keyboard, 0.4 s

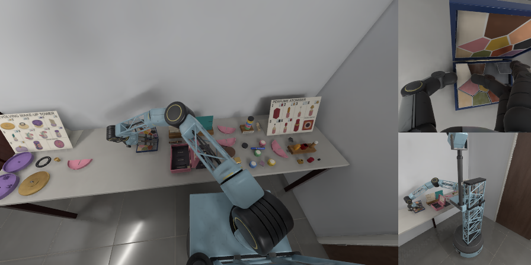R -475 877 616, 14 90 41, 99 -15 1, 27, tips 0 -27 158, 30 105 171, 0 23 160, -30 106 171. Base. Camera 1706, 0 78 63, 100 0 0

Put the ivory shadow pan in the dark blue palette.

> f6 x15
